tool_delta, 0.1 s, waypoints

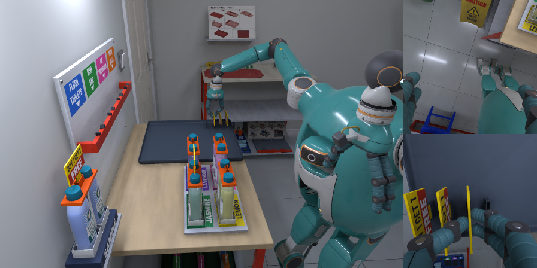R 67 594 1327, -5 100 0, -100 -5 -7, 0, tips 0 -9 146, 12 8 147, -12 8 147. L 320 360 458, 0 100 0, -31 0 95, 126, tips 0 75 145, 12 -74 147, -12 -74 147. Base. Camera 676, 0 47 88, 100 0 0

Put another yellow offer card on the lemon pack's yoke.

R500500500500500500499t500503498i500497500m500497500 L499499500500500500500 B500500500
